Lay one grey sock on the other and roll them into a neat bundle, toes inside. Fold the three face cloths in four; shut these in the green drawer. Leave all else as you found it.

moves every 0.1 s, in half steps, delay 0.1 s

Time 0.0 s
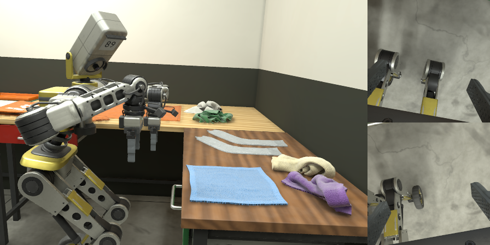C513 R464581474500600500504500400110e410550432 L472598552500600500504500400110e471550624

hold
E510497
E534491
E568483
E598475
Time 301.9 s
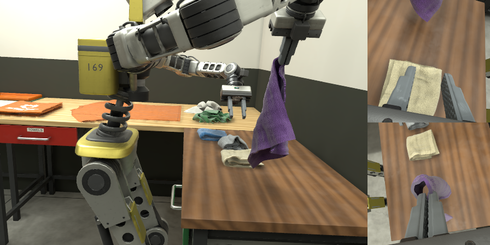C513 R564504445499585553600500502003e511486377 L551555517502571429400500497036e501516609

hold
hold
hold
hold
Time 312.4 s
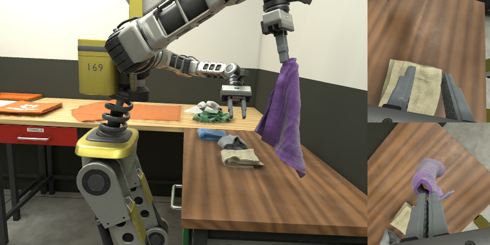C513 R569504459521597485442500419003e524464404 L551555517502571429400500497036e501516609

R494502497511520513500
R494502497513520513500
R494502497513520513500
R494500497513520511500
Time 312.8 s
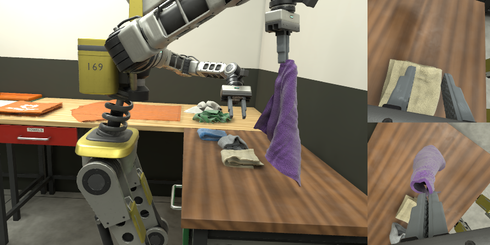C513 R568504458508599492430500429003e525465404 L551555517502571429400500497036e501516609

R492502499513520511500
R492502499515522511500
R494502497515522511500
R494502497515520511500
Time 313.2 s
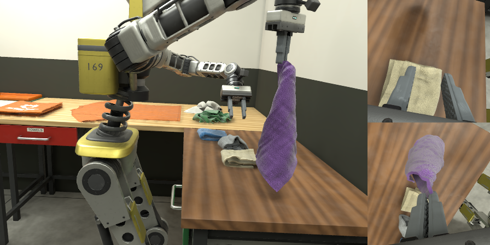C513 R566505458499600502420500441003e525467401 L551555517502571429400500497036e501516609

R494502499515520509500
R494500497515520507500
R494500497515520507500
R496502500517520508500
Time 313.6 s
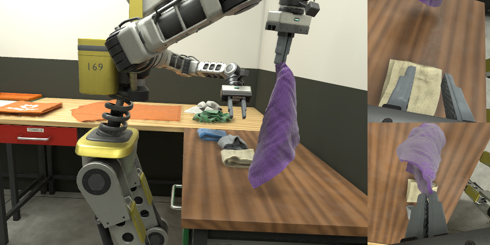C513 R565505458493599514411500454003e524470397 L551555517502571429400500497036e501516609

R496502500517520508500
R496500498517520508500
R498500500518520506500
R498500500518520506500e484508476
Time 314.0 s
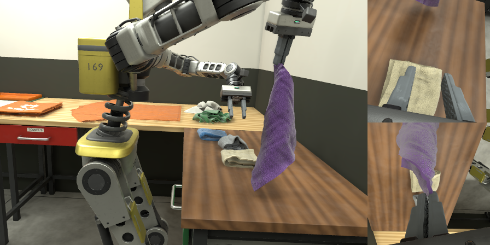C513 R564505457490595528405500468003e521473392 L551555517502571429400500497036e501516609

R498500500516520505500
R500500500510512503500
hold
hold
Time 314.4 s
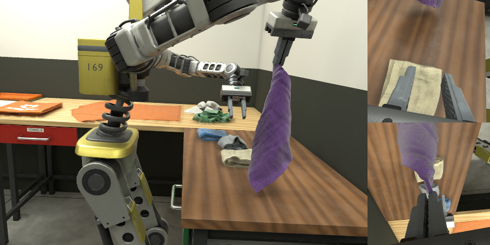C513 R564505457491591540402499480003e519475388 L551555517502571429400500497036e501516609

hold
hold
hold
hold
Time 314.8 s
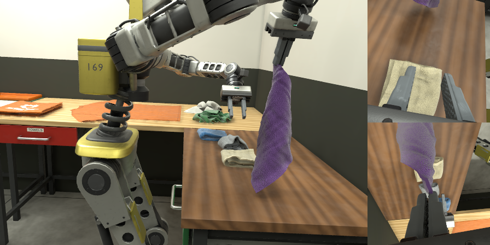C513 R564505457491591540402499480003e519475388 L551555517502571429400500497036e501516609

hold
hold
hold
hold
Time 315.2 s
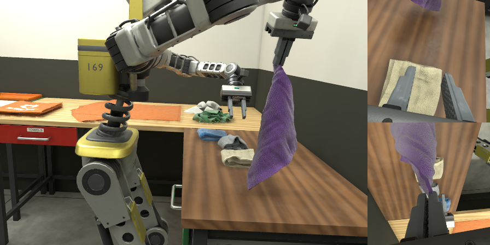C513 R564505457491591540402499480003e519475388 L551555517502571429400500497036e501516609

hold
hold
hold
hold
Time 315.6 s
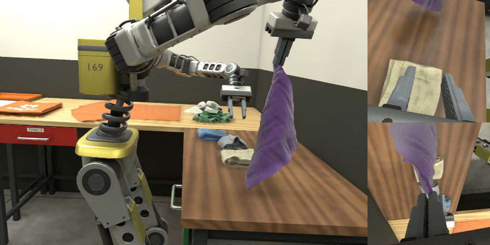C513 R564505457491591540402499480003e519475388 L551555517502571429400500497036e501516609

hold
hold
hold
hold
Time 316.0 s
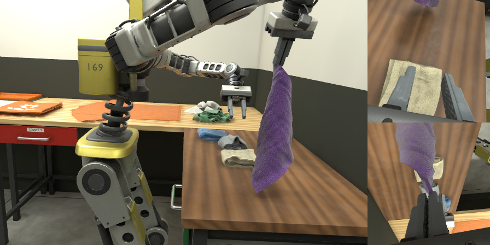C513 R564505457491591540402499480003e519475388 L551555517502571429400500497036e501516609

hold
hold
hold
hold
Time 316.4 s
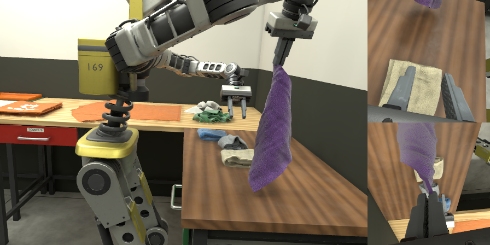C513 R564505457491591540402499480003e519475388 L551555517502571429400500497036e501516609

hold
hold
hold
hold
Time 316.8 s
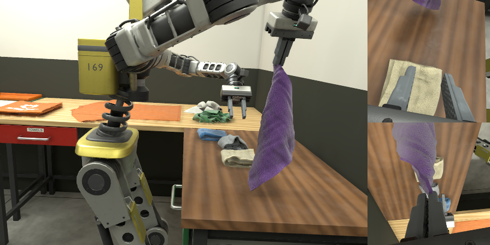C513 R564505457491591540402499480003e519475388 L551555517502571429400500497036e501516609

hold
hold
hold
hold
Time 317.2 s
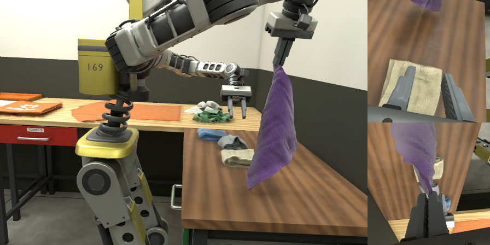C513 R564505457491591540402499480003e519475388 L551555517502571429400500497036e501516609

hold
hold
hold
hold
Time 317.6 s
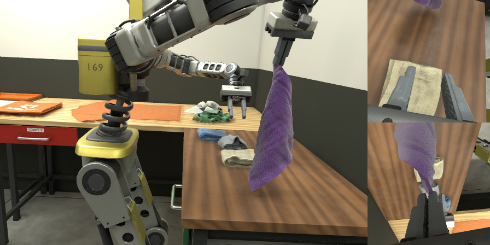C513 R564505457491591540402499480003e519475388 L551555517502571429400500497036e501516609

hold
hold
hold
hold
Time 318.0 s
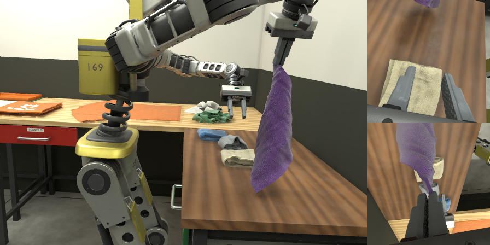C513 R564505457491591540402499480003e519475388 L551555517502571429400500497036e501516609

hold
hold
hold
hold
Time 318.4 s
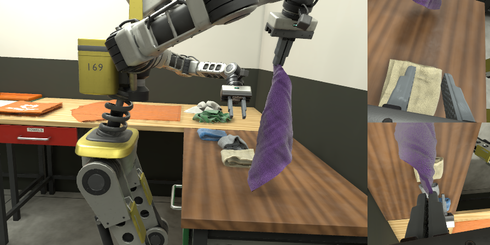C513 R564505457491591540402499480003e519475388 L551555517502571429400500497036e501516609

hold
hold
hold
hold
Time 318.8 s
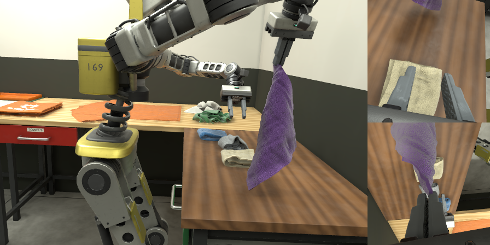C513 R564505457491591540402499480003e519475388 L551555517502571429400500497036e501516609

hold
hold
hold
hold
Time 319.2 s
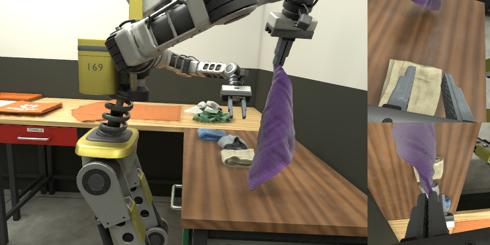C513 R564505457491591540402499480003e519475388 L551555517502571429400500497036e501516609

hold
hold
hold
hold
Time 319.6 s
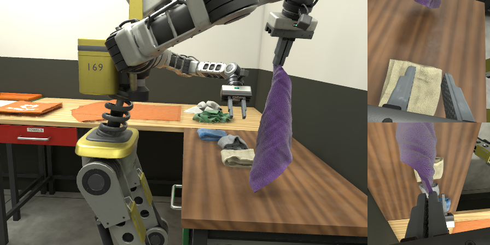C513 R564505457491591540402499480003e519475388 L551555517502571429400500497036e501516609

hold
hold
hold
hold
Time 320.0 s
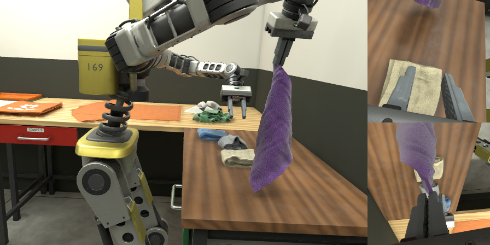C513 R564505457491591540402499480003e519475388 L551555517502571429400500497036e501516609

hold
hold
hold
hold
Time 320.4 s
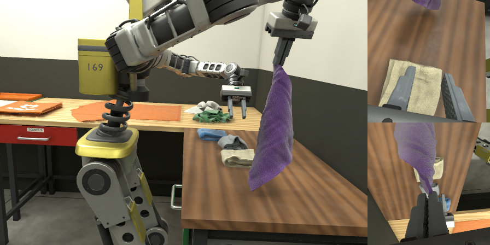C513 R564505457491591540402499480003e519475388 L551555517502571429400500497036e501516609

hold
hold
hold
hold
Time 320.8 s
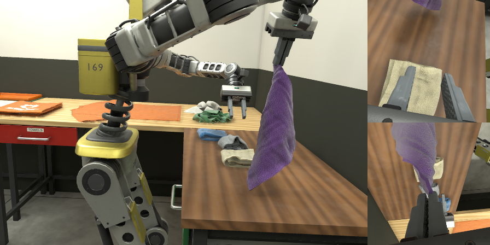C513 R564505457491591540402499480003e519475388 L551555517502571429400500497036e501516609

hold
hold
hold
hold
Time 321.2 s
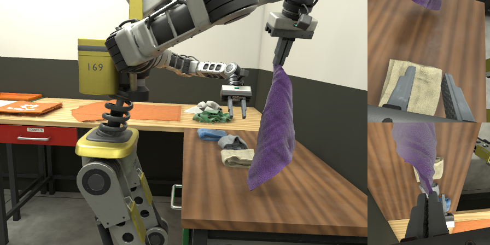C513 R564505457491591540402499480003e519475388 L551555517502571429400500497036e501516609

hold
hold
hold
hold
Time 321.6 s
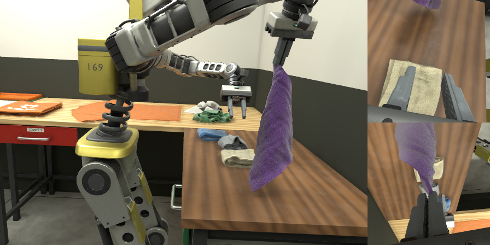C513 R564505457491591540402499480003e519475388 L551555517502571429400500497036e501516609

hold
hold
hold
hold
L515496485497510492500
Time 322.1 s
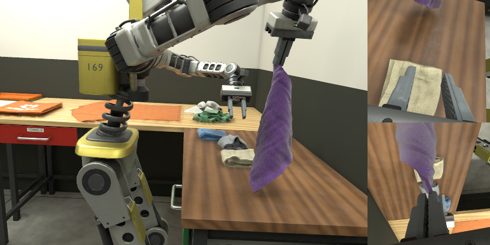C513 R564505457491591540402499480003e519475388 L551555517502571429400500497036e501516609

L529490468493522483500
L535488463492526481500
L537488463492524481500
L535488465491524483500e539508465
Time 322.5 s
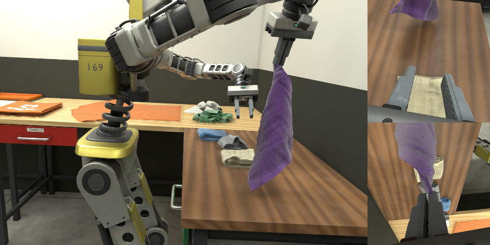C513 R564505457491591540402499480003e519475388 L558553510499567426401512512036e507519604

L535488465492524481500e539506463
L535488465492524481500
L535488465492524481500
L535488465492524481500
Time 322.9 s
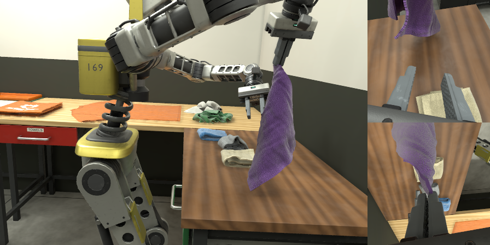C513 R564505457491591540402499480003e519475388 L565551503493563422408526529036e516521596

L533490465492524481500
L533492463492524481500
L529496462492524481500
L524502460492526481500
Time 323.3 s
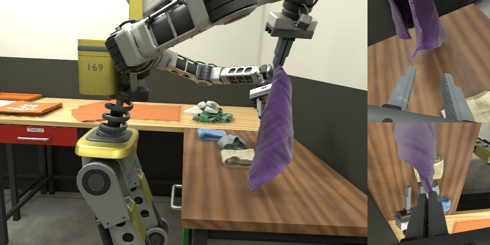C513 R564505457491591540402499480003e519475388 L573549495487559420420541544036e523523585

L518510459492526481500
L514516457492524481500
L512518459491522483500
L506512474495514490500
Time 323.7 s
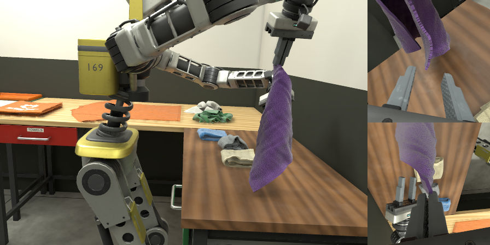C513 R564505457491591540402499480003e519475388 L577551485479556420436554555036e529525573

L503504492
L500500500500500498500
hold
hold
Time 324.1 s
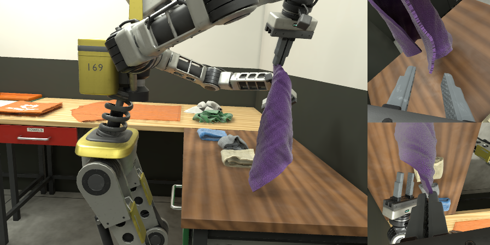C513 R564505458491591540402499480003e519475388 L577552483478556420441557557036e530526568

hold
hold
hold
hold
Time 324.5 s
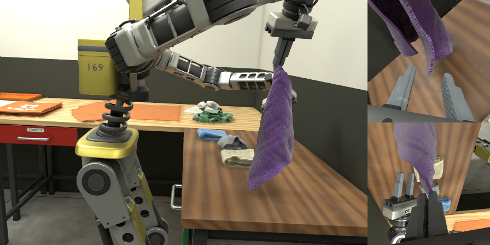C513 R564505457491591540402499480003e519475388 L577552483478556420441557556036e530526569

hold
hold
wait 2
L499508492
L495514484500500500497e503500492
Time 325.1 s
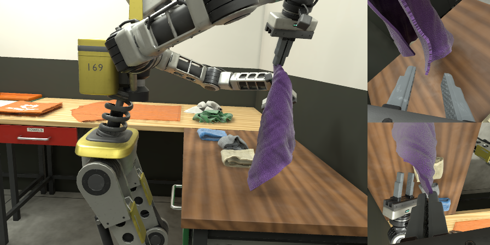C513 R564505457491591540402499480003e519475388 L577552483478556420440557556036e530526569

L494518477
L496516480
L496518480
L496518480
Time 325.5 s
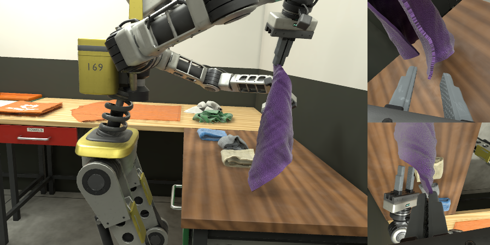C513 R564505457491591540402499480003e519475388 L576556479478556420440557556033e531527566

L496518480
L496516480500500500497
L496516478
L496516480
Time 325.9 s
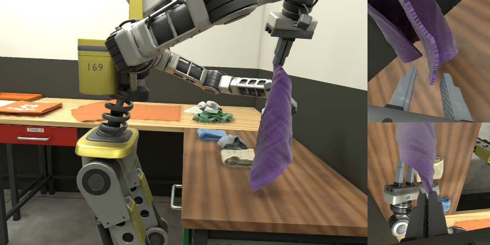C513 R564505457491591540402499480003e519475388 L575559475478556420440557557030e531529563

L497510490
L498504498
hold
L500500500500500500485
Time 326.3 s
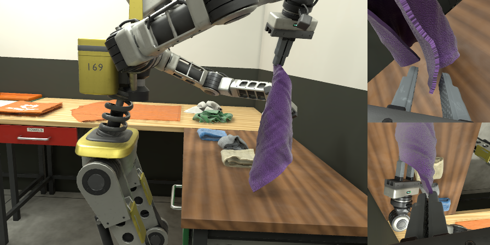C513 R564505457491591540402499480003e519475388 L575562472477556420441557557030e531530561

hold
hold
hold
L500500500500500500493
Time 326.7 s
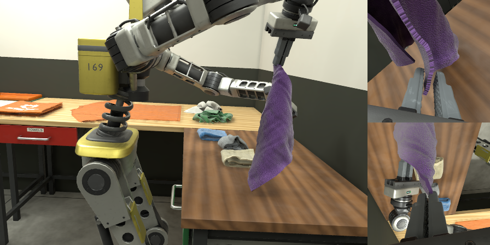C513 R564505457491591540402499480003e519475388 L575562472477556420441557557015e531530561

L500500500500500500493
L500500500500500500495
hold
hold
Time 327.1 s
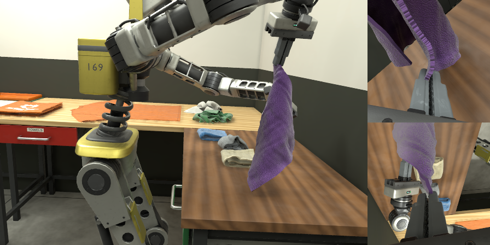C513 R564505457491591540402499480003e519475388 L575562472477556420441557557003e531530561

hold
hold
hold
hold
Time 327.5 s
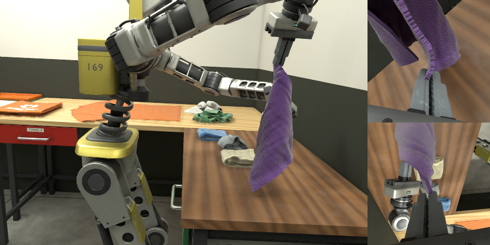C513 R564505457491591540402499480003e519475388 L575562472477556420441557557003e531530561

hold
R497498494502502500500 L495496508504494502500
R493498489504502500500 L491490515508490505500
R489498487506502501500 L484484517510488505500
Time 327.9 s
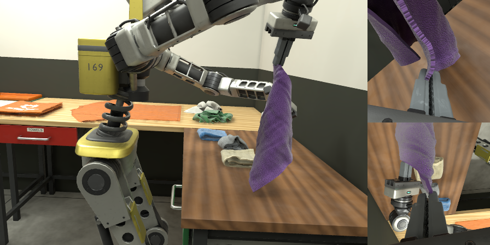C513 R564505457491591540402499481003e518476387 L574561472478556420439556556003e531530562

R487500485506504501500 L482484518512486505500
R485502483506504501500 L482482520513484507500
R486500481506504501500 L480478522513484507500e496470540
R486500479506504501500 L478474522515482507500
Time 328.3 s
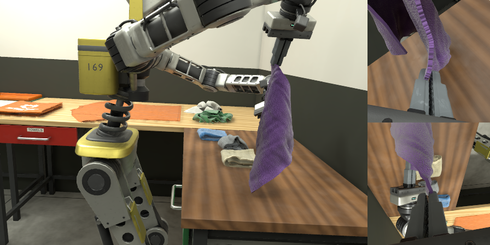C513 R561505454492589544401500483003e514478382 L571558477484562423431549554003e529527571

R484502478508504501500 L476474522517480510500
R482504478508504501500 L474472522517480510500
R482504476508504501500 L472468522517480510500
R482506474510504503500 L472466520517478510500
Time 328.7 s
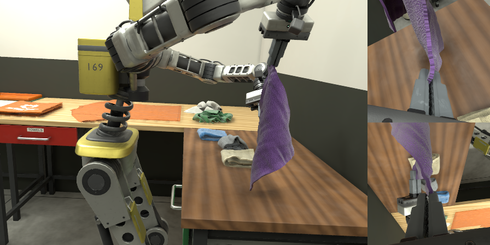C513 R557506449493587550401501486003e509481377 L565552481491571430421538548003e528519579

R482510474510504503500 L470466517519476510500
R480510474508504501500 L471466515519476512500
R480512474508504501500 L469466513519476512500
R480514474510504501500 L469468511519478510500
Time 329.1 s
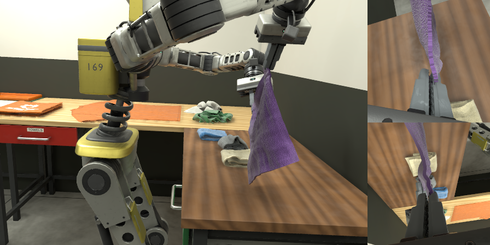C513 R553507443494583556401500489003e502485371 L559544485498579439411526538003e528510583

R482516474510504501500 L469468507519478510500
R482518474508504501500 L469468505519478512500e509452489
R482520476508504503500 L470470503519478510500
R482520478508504503500 L472472501517478510500
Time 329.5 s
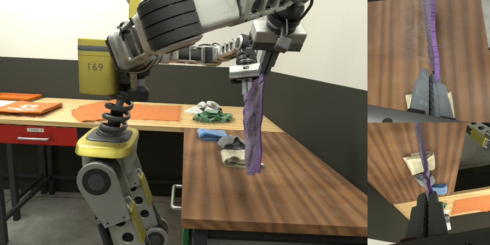C513 R549511438495579561400501492003e494490366 L552537487501587451404515525003e530501582

R484520478508504501500 L474474498515480509500
R486520479508504501500 L474474496515482509500
R486520479508504501500 L474476496515482507500
R486518481506504501500 L478478494513484507500
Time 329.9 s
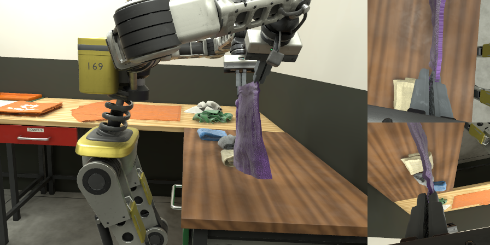C513 R546515433496575566400500495003e486494363 L546531487501593463401506512003e531492577

R487516485504504500500 L480480494511486507500
R489514487504502500500 L482482494510486505500
R491512487504502500500 L486484495508488505500
L492490495506494503500
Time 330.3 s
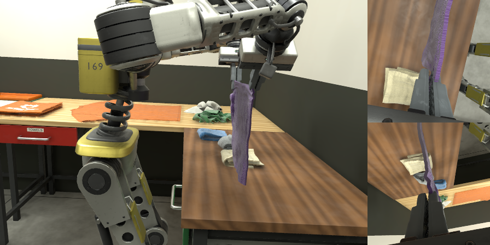C513 R543519429498572570400500497003e480496362 L542527486501596472400501500003e533486572

hold
hold
R500500498 L500500502
hold
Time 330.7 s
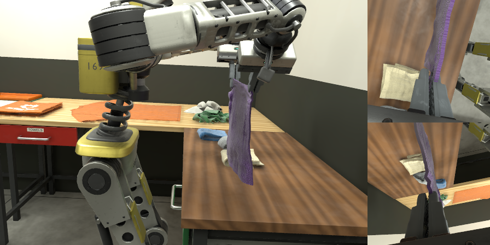C513 R542520429498571570400500498003e479497361 L541525485501597474400500498003e533484570

hold
R500500500
hold
hold
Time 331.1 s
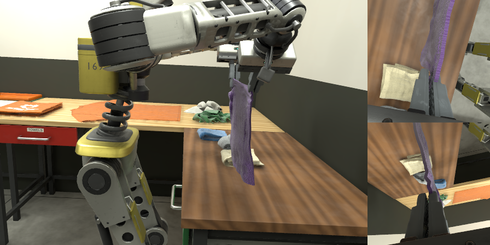C513 R542520428498571570400500498003e478497361 L540525485501597474400500498003e533485570

hold
hold
hold
hold
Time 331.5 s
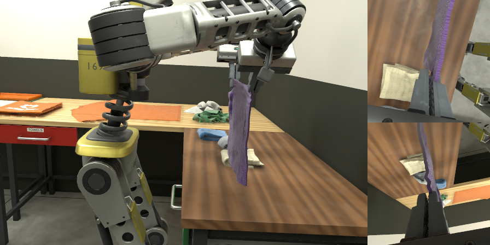C513 R542520428498571570400500498003e478497361 L540525485501597474400500498003e533485570

hold
hold
hold
hold
